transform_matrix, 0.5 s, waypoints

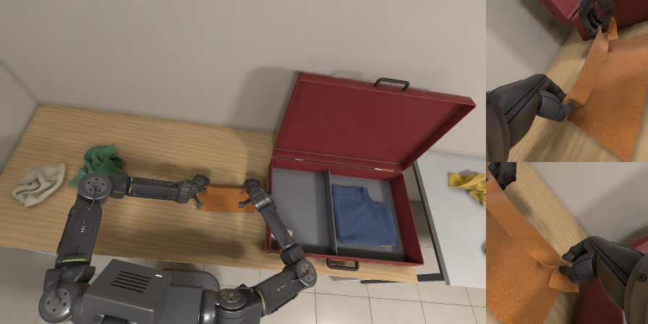R 551 -273 854, 9 2 -100, 96 26 9, 0, tips 15 37 103, 21 50 106, 3 48 105, -10 42 102, -23 43 92. L 537 -75 854, 7 -5 -100, -85 53 -9, 0, tips 17 -39 101, 13 -51 106, 3 -47 104, -11 -43 102, -23 -44 92. Base. Camera 125 -152 1965, 45 -7 -89, 7 -99 12
right matrix: -0.261 0.961 0.087 0.551 0.965 0.260 0.021 -0.273 -0.002 0.089 -0.996 0.854; gripper: 0.000; thumb: 0.015 0.037 0.103; index: 0.021 0.050 0.106; middle: 0.003 0.048 0.105; ring: -0.010 0.042 0.102; little: -0.023 0.043 0.092
left matrix: -0.528 -0.846 0.075 0.537 -0.849 0.526 -0.047 -0.075 0.001 -0.088 -0.996 0.854; gripper: 0.000; thumb: 0.017 -0.039 0.101; index: 0.013 -0.051 0.106; middle: 0.003 -0.047 0.104; ring: -0.011 -0.043 0.102; little: -0.023 -0.044 0.092
base: 0.000 0.000 0.000

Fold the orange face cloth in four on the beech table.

right matrix: -0.261 0.962 0.073 0.533 0.965 0.260 0.021 -0.274 0.001 0.076 -0.997 0.832; thumb: 0.017 0.062 0.088; index: 0.016 0.030 0.097; middle: 0.004 0.040 0.101; ring: -0.010 0.043 0.102
left matrix: -0.528 -0.847 0.062 0.516 -0.850 0.526 -0.037 -0.075 -0.001 -0.072 -0.997 0.831; thumb: 0.017 -0.060 0.089; index: 0.017 -0.030 0.097; middle: 0.004 -0.040 0.101
